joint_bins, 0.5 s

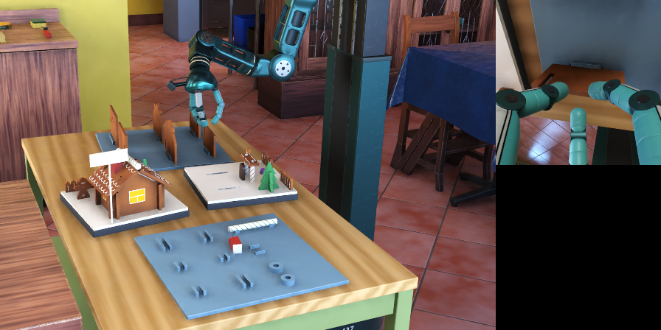R joints 6 9 106 48 -93 135, 442 81 108, -6 26 -96, -57 -80 -18, 26, tips 0 -21 152, 19 11 152, -19 11 152. Torso joints 716. Base. Camera 1156 2061 783, -37 -86 -36, -92 39 2

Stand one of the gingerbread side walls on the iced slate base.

123 124 110 126 146 114 45 128 128 128 128 128 128 128 128 128 128 128 128 128
